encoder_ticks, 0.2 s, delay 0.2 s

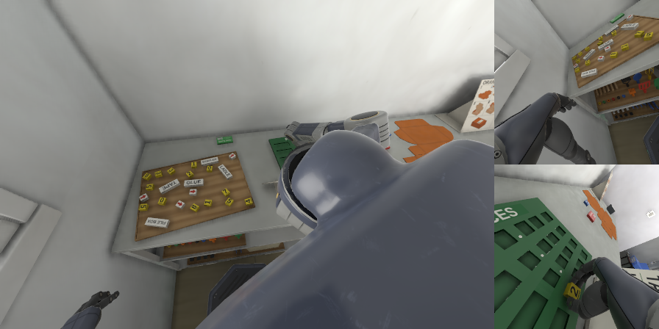R joints 86 78 -126 60 61 -74 114, 227 -670 30, -14 10 -99, -57 -82 0, 22, tips 15 28 124, 24 65 125, 7 65 125, -10 43 56, -22 42 51. L joints 23 -27 5 142 27 -88 -39, 279 210 153, 0 0 -100, -94 33 0, 96, tips 15 12 123, 21 -106 124, 4 -106 125, -13 -107 122, -28 -104 102. Torso joints 631. Base. Head -47 52. Camera 82 -56 706, 42 -45 -79, -73 -69 0
3030,2935,615,2732,2746,1211,3342,22,15,28,124,24,65,125,7,65,125,-10,43,56,-22,42,51,2304,1745,2099,3666,2359,1050,1600,96,15,12,123,21,-106,124,4,-106,125,-13,-107,122,-28,-104,102,631,0,0,2048,1517,2640

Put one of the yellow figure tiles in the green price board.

3032,2936,616,2736,2748,1210,3340,32,15,23,125,24,70,125,7,70,125,-11,43,56,-21,41,51,2304,1746,2100,3666,2360,1049,1599,96,15,12,123,21,-106,124,4,-106,125,-13,-107,122,-28,-104,102,631,0,0,2048,1518,2640
